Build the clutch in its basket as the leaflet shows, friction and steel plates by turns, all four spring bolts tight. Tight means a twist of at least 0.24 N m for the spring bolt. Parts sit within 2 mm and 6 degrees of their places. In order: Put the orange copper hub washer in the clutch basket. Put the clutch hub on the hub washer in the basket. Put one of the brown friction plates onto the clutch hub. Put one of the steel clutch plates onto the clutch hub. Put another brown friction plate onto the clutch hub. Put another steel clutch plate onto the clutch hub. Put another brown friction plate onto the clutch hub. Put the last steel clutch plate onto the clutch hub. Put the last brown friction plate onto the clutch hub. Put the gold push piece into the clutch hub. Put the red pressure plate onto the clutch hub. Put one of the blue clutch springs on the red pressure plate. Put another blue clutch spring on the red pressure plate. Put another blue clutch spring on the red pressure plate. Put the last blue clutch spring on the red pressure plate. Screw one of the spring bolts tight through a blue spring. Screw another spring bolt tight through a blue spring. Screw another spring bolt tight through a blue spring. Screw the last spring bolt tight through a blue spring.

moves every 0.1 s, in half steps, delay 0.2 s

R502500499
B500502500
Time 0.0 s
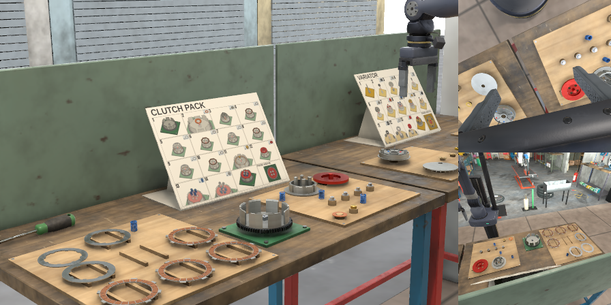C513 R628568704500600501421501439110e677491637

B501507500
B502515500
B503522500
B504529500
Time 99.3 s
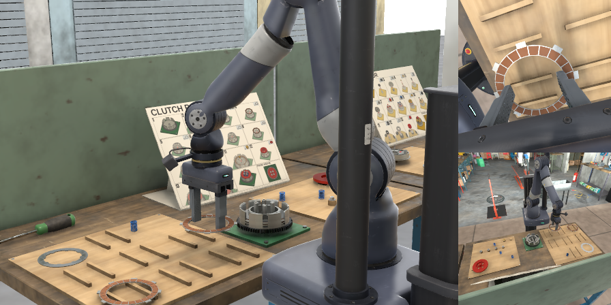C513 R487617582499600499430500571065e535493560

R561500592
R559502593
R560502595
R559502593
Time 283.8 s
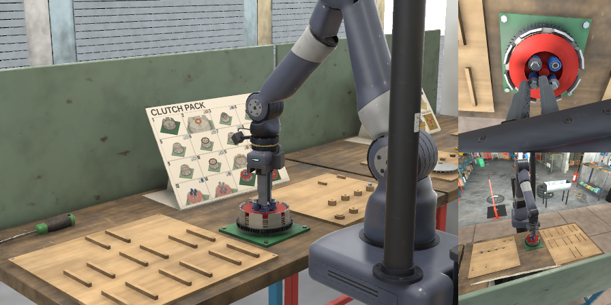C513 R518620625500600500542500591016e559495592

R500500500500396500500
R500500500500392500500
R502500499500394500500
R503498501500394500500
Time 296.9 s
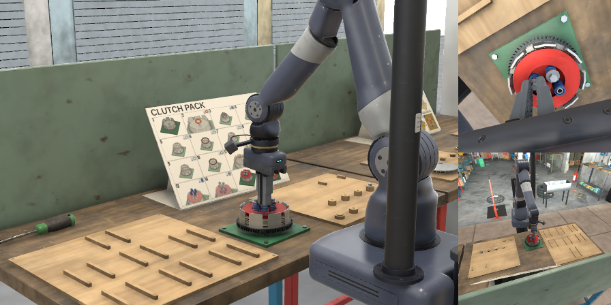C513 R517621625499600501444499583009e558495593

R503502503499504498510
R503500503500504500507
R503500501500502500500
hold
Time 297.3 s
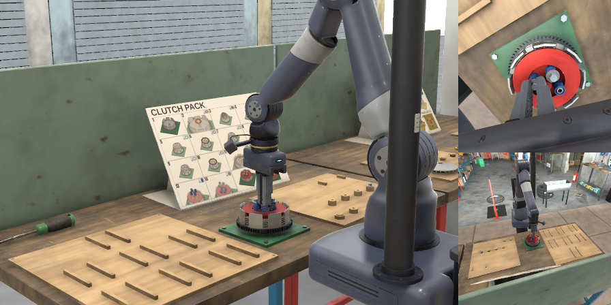C513 R517620625500600501445499583014e559495592

R503500501
hold
R502500499
hold
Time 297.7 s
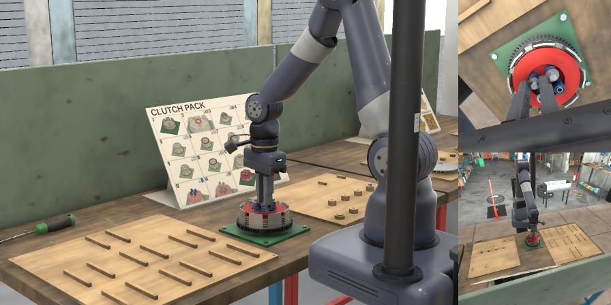C513 R518620625500600501445499583016e559495592

hold
R503498501500454500500
R503498501500408500500
R500498500500392500500
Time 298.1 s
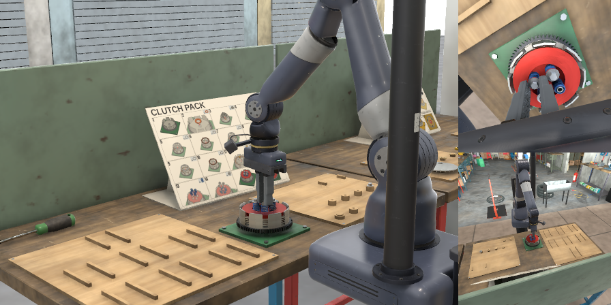C513 R518620625500600501442499581016e559495592

R500498500500390500500
R502498499500388500500
R503496501500394500500
R510484509500430500500
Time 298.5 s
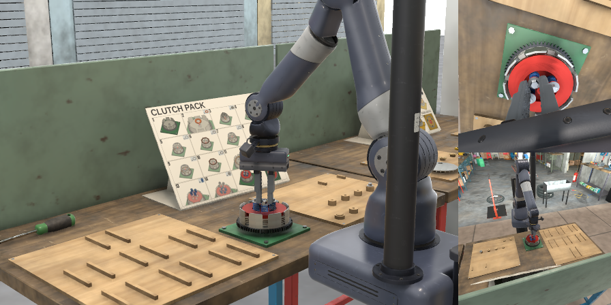C513 R518620625500600501400500503016e559495592

R520474520500464500503
R542476542500474500500
R561486560500468500500
R572492571500464500500
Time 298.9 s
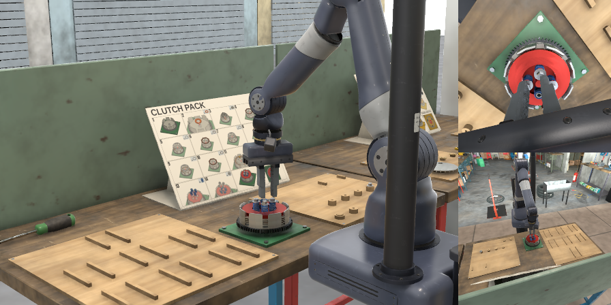C513 R521616628500600501405500467019e562494591

R574496575500462500500
R574498575500462500500
R574500575500462500500
R576500576501462497500
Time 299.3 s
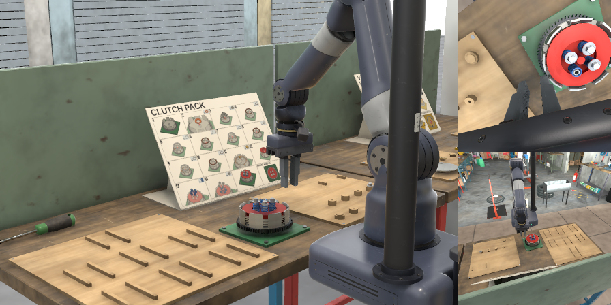C513 R536614643499600500418499443019e568493595

R576500576501462497500
R574500575502462499500
R574502575502460499500
R574502575501460497500
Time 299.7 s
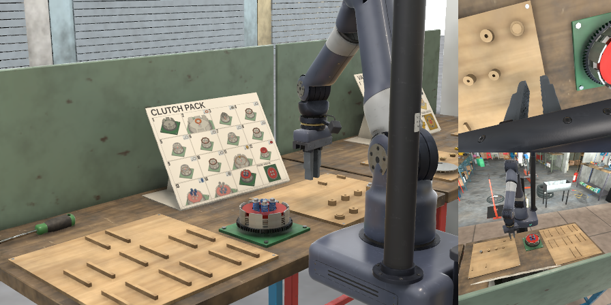C513 R554614662499600500440499420019e574496605

R574500575501462497500
R574500575502462499500
R575500574502462499500
R574502575500462500500
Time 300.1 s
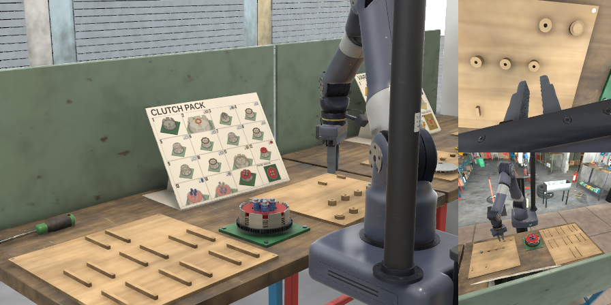C513 R570614678500600500466500406019e579500615

R574504575500462500500
R574508575502460499500
R572516571502460499500
R566534565502462499500
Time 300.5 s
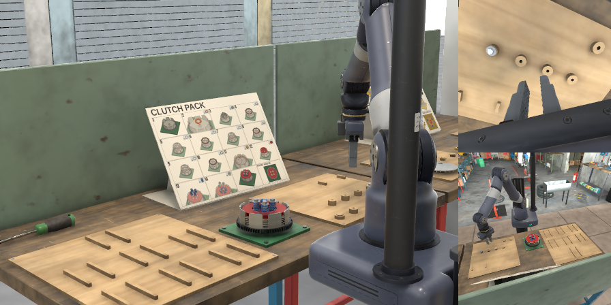C513 R584615692500600499490499400019e584505623

R556550556502464499500
R535552536502472499500
R515544516502480499500
R503526503
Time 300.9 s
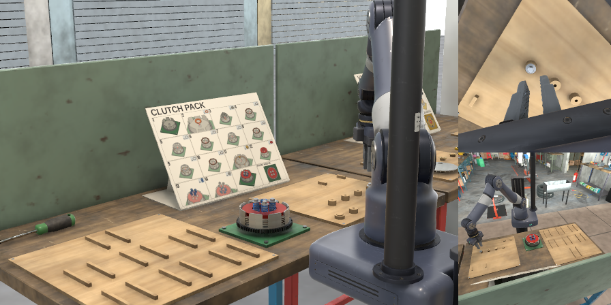C513 R598625705500600500520500402019e592517637

hold
R499498498502500499500
hold
R499500498
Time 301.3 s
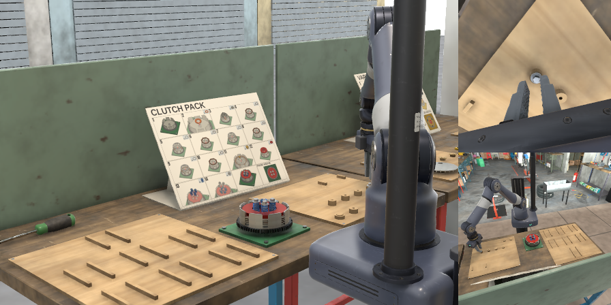C513 R599628706500600500525500403019e592519639

R499510496
R500520494
R500524496
R501522497
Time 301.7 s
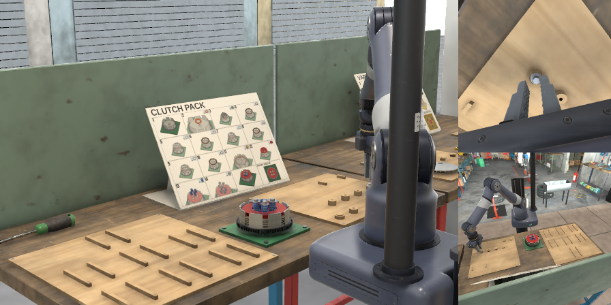C513 R599630706500600501525501403019e592519639

R499512498
hold
hold
R501498497500500500481
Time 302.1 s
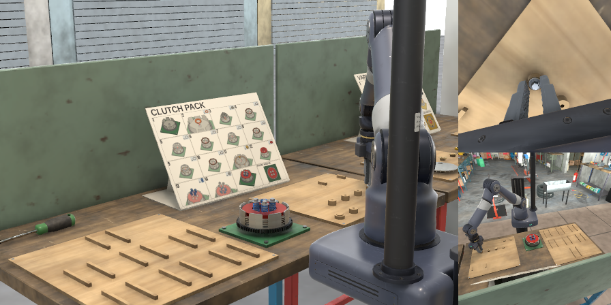C513 R599633705500600501525501403019e592521640

hold
hold
hold
hold
hold
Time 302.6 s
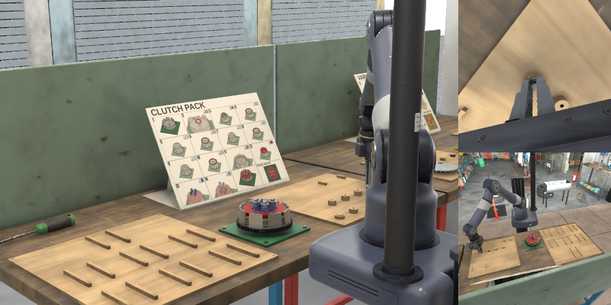C513 R599633705500600501525500403009e592520640

hold
hold
R499498498
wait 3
R499478498
R499454498500498500500
R496438495500488500500
R489434489500476500500
R477434479500468500500
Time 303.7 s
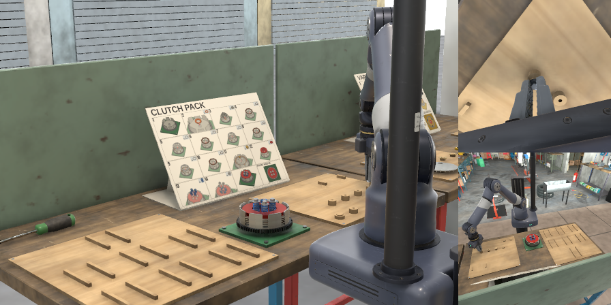C513 R599629705500600501525501403009e592518638

R464440467500464500500
R451454457500462500500
R446468448500462500500
R441480446498462501500
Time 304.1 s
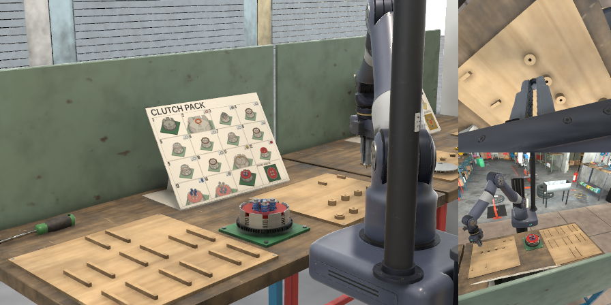C513 R594615701500600501546501411009e589510630

R441488446498462501500
R441492446500462500500
R440496444500462500500
R440498444500462500500
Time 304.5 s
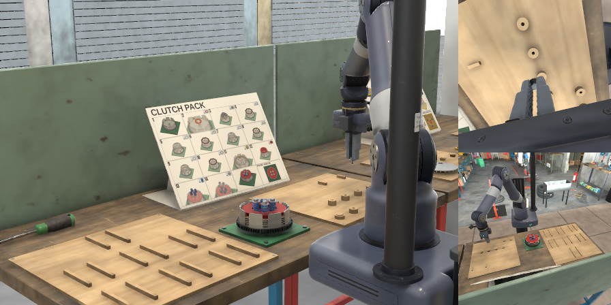C513 R581610690500600501569500428009e583503620

R441500446498464501500
R440500444498464501500
R438500444501462502500
R438498444501462502500
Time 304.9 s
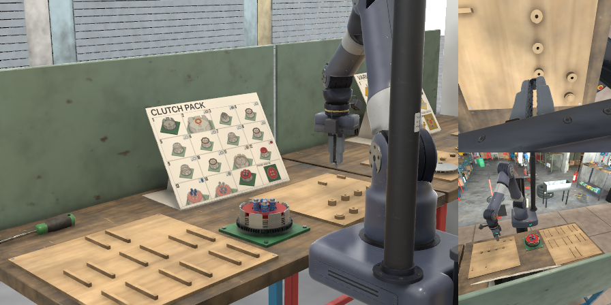C513 R568610678501600501587500450009e578499613

R441498446498462501500
R441500446498462501500
R440500444500462500500
R441498446500464500500
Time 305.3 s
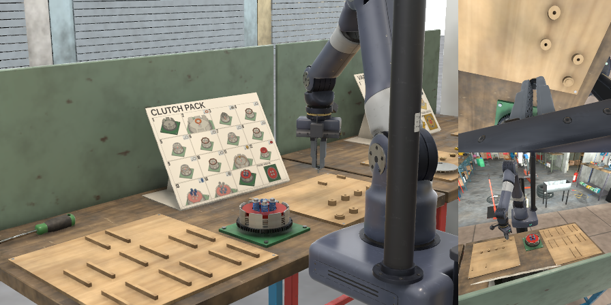C513 R554610667500600501597500477009e574496605

R441498446499464503500
R441500446499462503500
R441500446500462500500
R441502446500464500500
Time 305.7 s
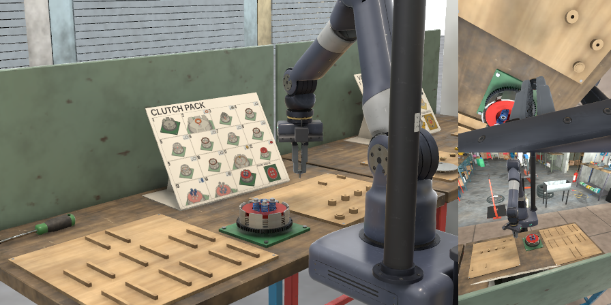C513 R540610655500600501600500505009e570494599

R441504447498464501500
R441508447498462501500
R447514452499464503500
R460518464501472502500
